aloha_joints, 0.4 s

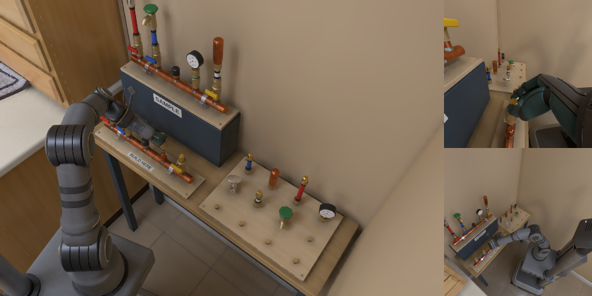R joints -25 23 2 100 131 -82 -1, 485 31 182, 53 -31 -79, -50 -86 0, 9, tips 13 27 104, 19 50 105, 3 49 105. Torso joints 568. Base. Camera -172 -410 1105, 58 21 -78, 38 -92 4
[-0.436, 0.409, 0.032, 1.742, 2.283, -1.429, -0.019, 0.12, 0.013, 0.027, 0.104, 0.019, 0.050, 0.105, 0.003, 0.049, 0.105, 0.568, 0.000, 0.000, 0.000]

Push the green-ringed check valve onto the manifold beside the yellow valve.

[-0.483, 0.471, -0.012, 1.753, 2.295, -1.367, 0.028, 0.00, 0.014, 0.039, 0.100, 0.017, 0.040, 0.102, 0.003, 0.045, 0.104, 0.569, 0.000, 0.000, 0.000]
